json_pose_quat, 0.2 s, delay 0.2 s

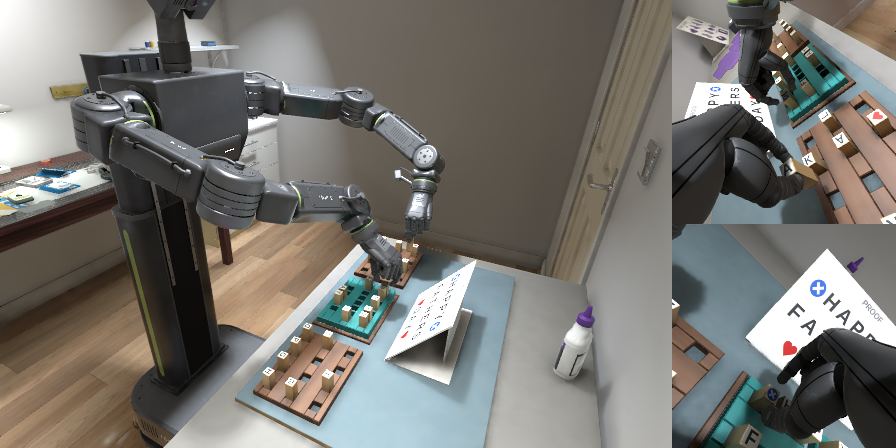R 556 59 69, 0 0 -100, 100 0 0, 15, tips 12 20 104, 13 58 105, 6 37 55, -9 34 49, -18 35 44. L 563 213 109, 0 0 -100, -11 99 0, 4, tips 13 -27 104, 13 -50 105, 6 -37 53, -8 -35 48, -18 -34 43. Base. Camera 791 -657 588, -41 79 -45, 89 46 1
{"right": {"position": [0.556, 0.059, 0.069], "rotation": [0.001, 0.706, 0.709, 0.000], "gripper": 0.015, "thumb": [0.012, 0.020, 0.104], "index": [0.013, 0.058, 0.105], "middle": [0.006, 0.037, 0.055], "ring": [-0.009, 0.034, 0.049], "little": [-0.018, 0.035, 0.044]}, "left": {"position": [0.563, 0.213, 0.109], "rotation": [0.002, -0.057, 0.998, 0.002], "gripper": 0.004, "thumb": [0.013, -0.027, 0.104], "index": [0.013, -0.050, 0.105], "middle": [0.006, -0.037, 0.053], "ring": [-0.008, -0.035, 0.048], "little": [-0.018, -0.034, 0.043]}, "base": [0.000, 0.000, 0.000]}

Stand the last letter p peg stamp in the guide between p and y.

{"right": {"position": [0.532, -0.010, 0.088], "rotation": [0.001, 0.703, 0.712, 0.000], "gripper": 0.022, "thumb": [0.013, 0.016, 0.104], "index": [0.012, 0.063, 0.105], "middle": [0.006, 0.037, 0.061], "ring": [-0.009, 0.034, 0.054], "little": [-0.018, 0.033, 0.048]}, "left": {"position": [0.561, 0.141, 0.114], "rotation": [0.000, -0.318, 0.948, 0.002], "gripper": 0.000, "thumb": [0.014, -0.037, 0.100], "index": [0.015, -0.040, 0.102], "middle": [0.006, -0.038, 0.052], "ring": [-0.008, -0.036, 0.047], "little": [-0.018, -0.035, 0.043]}}
